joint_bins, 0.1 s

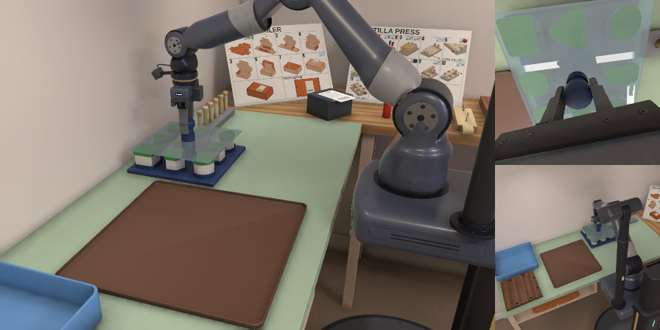R joints 4 54 56 0 70 165, 644 -45 103, 1 0 -100, 18 -98 0, 40. Torso joints 527. Base. Camera 112 972 537, 30 -85 -44, -94 -33 0

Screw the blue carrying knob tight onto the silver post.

128 128 128 128 128 128 62 128 128 128 128
